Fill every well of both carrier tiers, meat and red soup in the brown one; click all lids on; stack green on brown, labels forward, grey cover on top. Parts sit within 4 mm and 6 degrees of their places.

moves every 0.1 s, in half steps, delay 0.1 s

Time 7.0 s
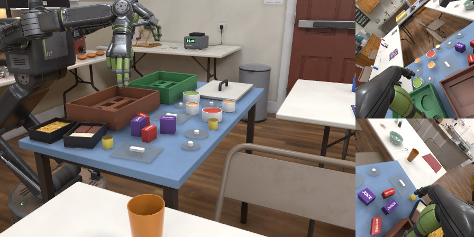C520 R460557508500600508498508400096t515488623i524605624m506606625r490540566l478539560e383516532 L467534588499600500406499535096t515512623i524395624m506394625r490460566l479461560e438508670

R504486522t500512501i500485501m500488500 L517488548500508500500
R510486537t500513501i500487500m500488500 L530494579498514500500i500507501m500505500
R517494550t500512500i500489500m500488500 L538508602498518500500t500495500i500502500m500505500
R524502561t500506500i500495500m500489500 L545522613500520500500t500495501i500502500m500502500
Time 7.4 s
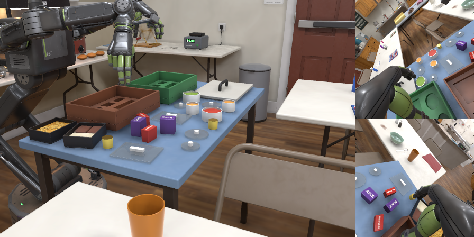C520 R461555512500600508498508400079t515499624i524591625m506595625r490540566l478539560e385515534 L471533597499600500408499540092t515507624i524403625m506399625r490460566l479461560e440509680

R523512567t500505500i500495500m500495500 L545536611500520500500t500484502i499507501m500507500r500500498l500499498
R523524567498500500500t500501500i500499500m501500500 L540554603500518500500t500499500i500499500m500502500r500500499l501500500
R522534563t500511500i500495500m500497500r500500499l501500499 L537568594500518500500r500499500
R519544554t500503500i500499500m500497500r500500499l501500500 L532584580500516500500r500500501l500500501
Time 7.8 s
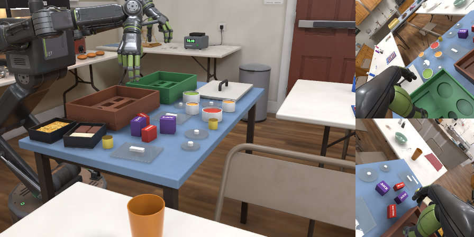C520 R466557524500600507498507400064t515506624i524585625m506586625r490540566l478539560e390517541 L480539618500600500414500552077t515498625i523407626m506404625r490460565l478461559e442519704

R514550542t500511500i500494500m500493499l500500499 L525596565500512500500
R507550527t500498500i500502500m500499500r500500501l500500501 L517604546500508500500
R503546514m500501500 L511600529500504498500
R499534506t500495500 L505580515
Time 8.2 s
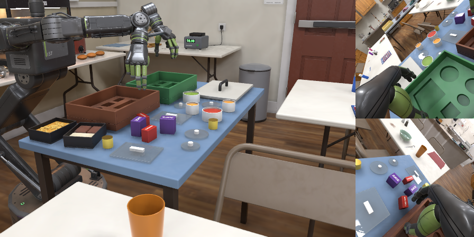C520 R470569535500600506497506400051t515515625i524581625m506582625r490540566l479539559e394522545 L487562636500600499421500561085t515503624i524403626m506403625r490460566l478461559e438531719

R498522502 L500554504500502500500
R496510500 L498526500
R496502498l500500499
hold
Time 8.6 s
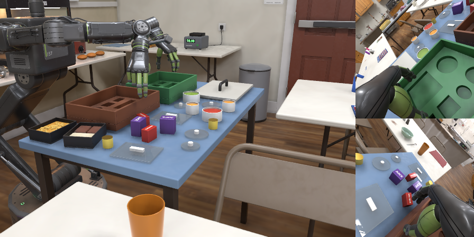C520 R470575536500600507497507400059t515510625i524584625m506584625r490540567l479539560e395525545 L488575638500600499422500562085t515503624i524403626m506403625r490460566l478461559e437537722

hold
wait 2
R496498498 L496496500
R496498496 L494494497
hold
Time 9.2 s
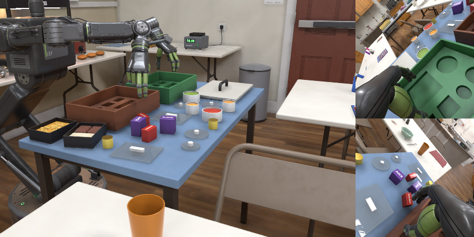C520 R470575536500600507497507400059t515510625i524584625m506584625r490540567l479539559e395525545 L487575638500600500422500562085t515503624i524403626m506403625r490460566l478461559e437537722

hold
hold
B503502496
B512507483
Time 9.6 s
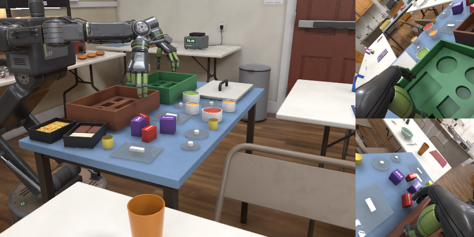C520 R470575536500600507497507400059t515510625i524584625m506584625r490540567l479539559e395525545 L487575637500600500422500562085t515503624i524403626m506403625r490460566l478461559e437537722

B524514465
B535520450
B542523440
B545525436
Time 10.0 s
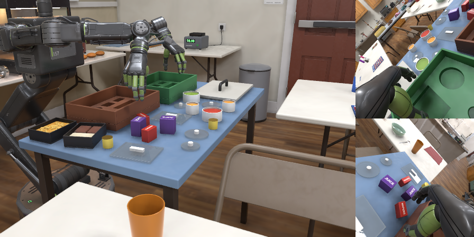C520 R470574523501600507486507401059t515510625i524584625m506584625r490540567l479539559e396525542 L499574622500600499429500571085t515503624i524403626m506403625r490460566l478461559e455537714

L498498500 B544524438
B538521446
B529516458
B517510475
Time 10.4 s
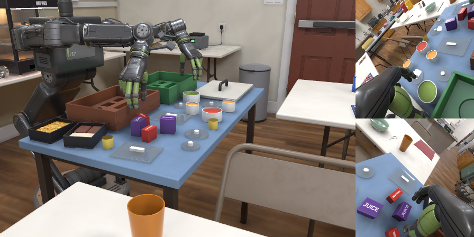C520 R469575503502600506469507405059t515510625i524584625m506584625r490540567l479539559e398525535 L514575596499600500443500582085t515503624i524403626m506403625r490460566l478461559e487537694

hold
hold
hold
hold
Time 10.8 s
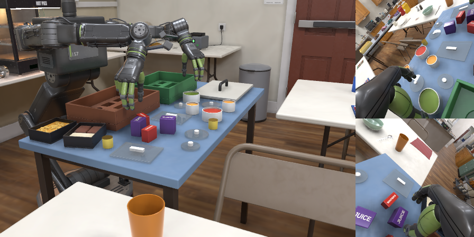C520 R466574501503600506466507406059t515510625i524584625m506584625r490540567l479539559e397524532 L515574592500600499445500584085t515503624i524403626m506403625r490460566l478461559e495536688

hold
hold
hold
hold
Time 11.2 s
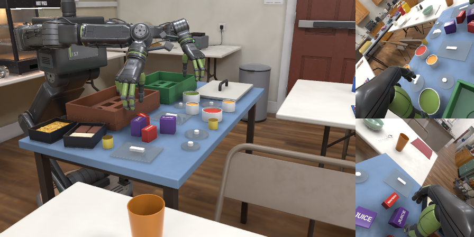C520 R467575500502600506466507406059t515510625i524584625m506584625r490540567l479539559e398525533 L516575592499600500445500584085t515503624i524403626m506403625r490460566l478461559e494537688

hold
hold
R504508504 L499514506
R509520511 L501530510500498500500
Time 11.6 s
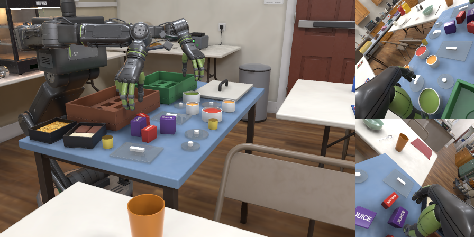C520 R467575500502600506466507406059t515510625i524584625m506584625r490540567l479539559e398525533 L515575592500600499445500584085t515503624i524403626m506403625r490460566l478461559e494537688

R507534509 L501550508
R502544504 L500562504
R498548500 L498560502
R498540500500498498500 L496548500500500498500
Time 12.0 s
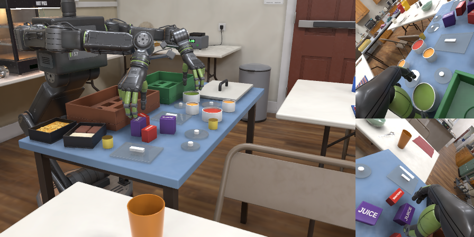C520 R469583502502600506466507406059t515510625i524584625m506584625r490540567l479539559e400528534 L516587593499600500445500583085t515503624i524403626m506403625r490460566l478461559e494541690

R498532502 L496538500
R496526502 L496530500
R496514500 L498516500
hold
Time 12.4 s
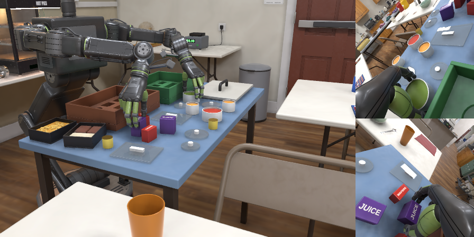C520 R469590502503600506467507406059t515510625i524584625m506584625r490540567l479539559e400532534 L516595593500600500445500583085t515503624i524403626m506403625r490460566l478461559e493545690

hold
hold
Rt500505500i500495500m500495500 Lt500495500i500504500m500505500
hold
Ri500495500m500495500 Lt500495500i500504500m501505500
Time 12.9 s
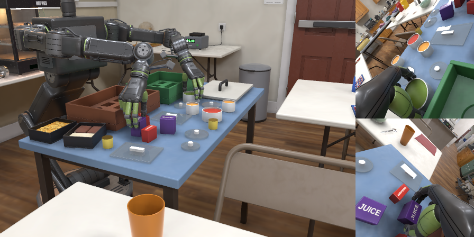C520 R469590502503600506467507406055t515512625i524582625m506582625r490540567l479539559e400533534 L516595593500600500445500583080t515501624i524405626m506406625r490460566l478461559e493545690

Rt500504500i500495500m500495500 Lt500495500i500504500m501505500
Rt500504500i500495500m500495500 Lt500495500i500504500m500505500
Rt500504500i500495500m500495500 Lt500495500i500504500m500505500
Ri500498500m500498500r500500499 Lt499500500i500504500m499500500
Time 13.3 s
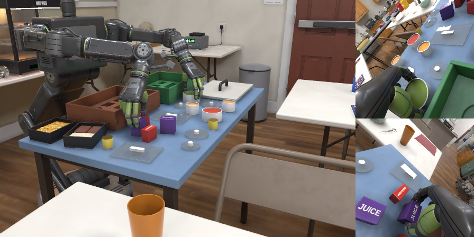C520 R469590502503600506467507406047t515515625i524577626m506577625r490540567l479539559e400533534 L516595593500600500445500583071t515496624i524410626m507411625r490460566l478461559e493545690

Rt501515498i499494499m500495498r500500497l500501498 Lt500501500i500504500
Rt502525495i499490498m500490497l501500497 Lt500494500i500501500m500503500
Rt502527494i499488498m500489497r500500497l501501497 Lt501482500i500505500m500508499r500500498l501500498
Rt502527493i499486497m499486496r500500497l501501498 Lt502472498i499510500m500512498r500500497
Rr500500497l501501498 Lt502472497i499512500m500513498l501500497
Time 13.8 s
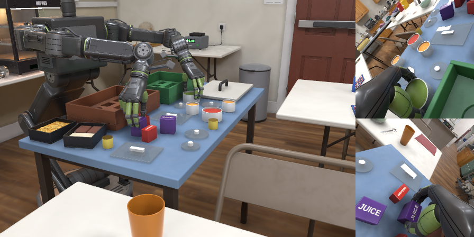C520 R469590502503600506467507406044t515517624i524576625m507576625r490540564l479539557e400533534 L516595593500600500445500583068t515495624i524412625m506411625r490460566l478461559e493545690

R498486500r500500497l500500498 L498490500t501472497i499514500m500515498r500500497
R498466500r500500497l500500498 L498478500r500500497l501500498
R496440502 L498460500500500500500l501500498
R493420505r500501497l500501498 L496444502r500500497l500500498
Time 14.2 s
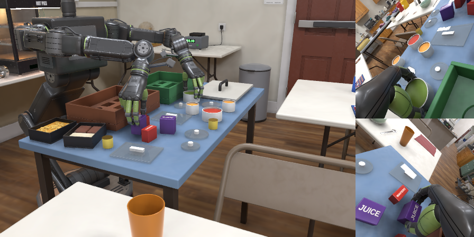C520 R469587502503600506467507406043t515517624i524576625m506576625r490540560l479540554e400531534 L516594593500600500445500583066t515494625i524412626m506412625r490460562l479461556e493544690

R484416520500502500500 L490430503500502500500
R469426547500504500500 L481420506500504500500r500499497l500500498
R456440572502504500500r500501499l500501499e464460480 L469422509500506500500
R445456589502506500500e463442486 L450432513502510500500
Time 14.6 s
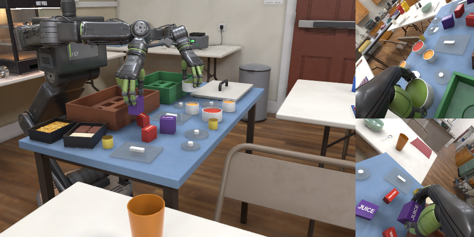C520 R466571507503600506466507406043t515517624i524576625m506576625r490541557l479541552e396522532 L514580594500600500446500584066t515494625i524412626m506412625r490460559l479461554e494539691

R438472598500506500500e464426496 L436448520502514500500t502472497r500499498l500499498
R433484602500506502500r499501499l500500499e469420509 L425464524500518500500
R433494602502508502500e478420520 L421484524500518500500
R435502602504508500500e485428527 L421504524500518500500i498513499r499499499l500499499
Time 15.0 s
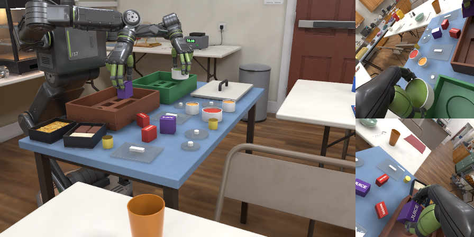C520 R454564527504600505463506407043t515517624i524576625m506575625r490542557l478542551e388507530 L501568598500600500454500589066t515494625i524412626m506412625r490459557l478460552e493535695

R435512602504508500500e493444527 L427524521500516500500
R435524600502508502500e506470523 L440542518502514502500
R440538592502506502500e516492516 L459552512502510502500
R449552581502506502500 L477554506500506500500
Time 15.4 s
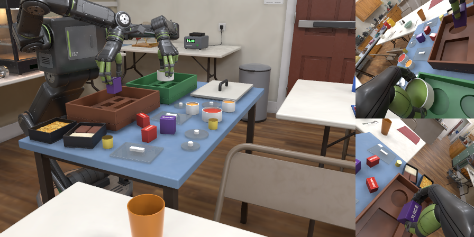C520 R441566547504600506458507409043t515517624i524576625m506575625r490542556l478542551e386495536 L488572602501600500464500593066t515494625i524412625m506412625r490458556l478459551e492537700

R464556561 L488546503
R478550534 L496534502
R489532513 L498518500
R494514503
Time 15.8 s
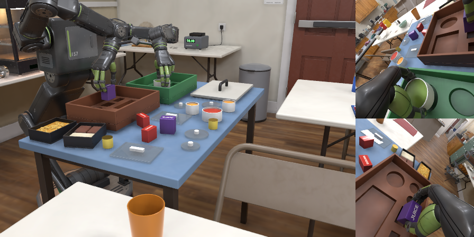C520 R432578563503600506455506411043t515517624i524576625m506575625r490542556l478542551e391498538 L483584604500600500468500595066t515494625i524412625m506412625r490458556l478459551e491541702

L496498500500500500500
hold
hold
R496502500500498500500t501526493m500487496r500501499 L498500500
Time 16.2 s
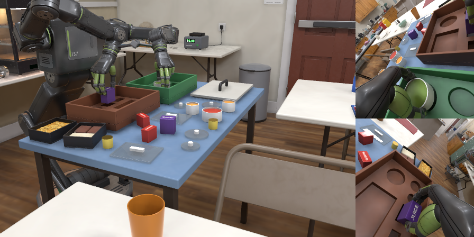C520 R432580563503600506455507411043t515517624i524576625m506575625r490542556l478542551e392499537 L483585604500600500468500595066t515494625i524412625m506412625r490458556l478459551e491541702

R494506497498496500500 L498506498
R494512497 L498512498
R496518500 L498516500
R498526500 L498524500
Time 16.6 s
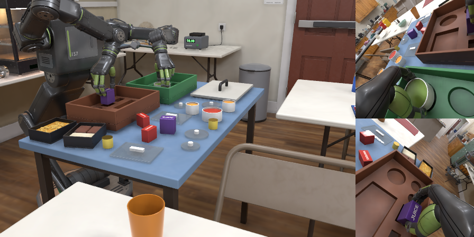C520 R431582563503600505457506410043t515517624i524575625m506576625r490543556l478542551e392500537 L483587603500600500468500595066t515494625i524412625m506412625r490458556l478459551e491542702

R498528500 L498528500
R498518500 L496518500
hold
hold
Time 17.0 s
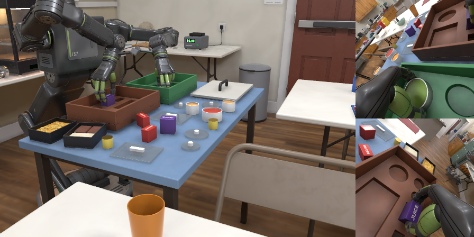C520 R431587563503600505456506410043t515517624i524575625m506575625r490543556l478542551e394503537 L483592603500600500468500595066t515494625i524412625m506412625r490458556l478459551e491544702

Rt501520496i499490498m500490497 Lt501479498i499510500m501511499r500499500
Rt500507499i500496499m500497499 Lt500493500i500503500m500504500
R498496500t500499500i500501500m500501500 L498496500t500501500i500499500m500499500r500501500
R498494500t500497500i500503500m500503500 L498494500t500503500i500497500m500497500r500501500
R496492500t500496500i500505500m500505500 L498492500t500505500i500495500m500495500
R496488500t500495500i500506500m500506500r500498504l500498504 L498486500t500506500i500494500m500493500r500500503l500501501
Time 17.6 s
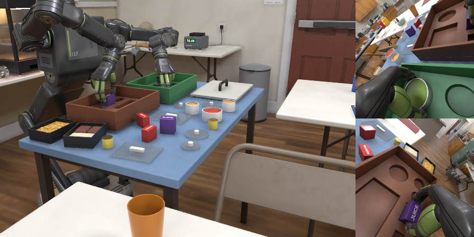C520 R431587563503600505456506410048t515515624i524577625m506577625r490543556l478542551e394503537 L483592603500600500468500595071t515496625i524410625m506410625r490459556l478459551e491544702

R498472498t500497500i500504500m500504500l500499503 L498474500i500496500m500496500r500501504l501502505
R501454490m500501500r500498507l501498506 L498462500t500502500r500501507l501501504
R504442460l501499503 L496450500m501501500l501501506
R512442427t500501500r500500504 L498444498r500500503
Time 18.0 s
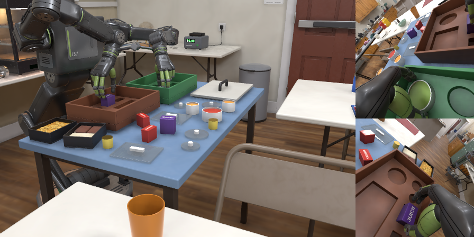C520 R432581562503600505457506410057t515511624i524582625m506582625r490541560l478540554e392500537 L484587603500600500468500595082t515502624i524405625m506405625r490459560l478461554e491542702

R516452401498500502500r500500502l500500502e452484477 L506454483500498500500r500500502l500500504
R518466385r500500502e460494480 L520468462500494500500r500500502l500500502
R520478379496500502500r500500502 L536476441500490500500r500500502e514484441
R521488377l501500502 L546482424500488500500e514490425
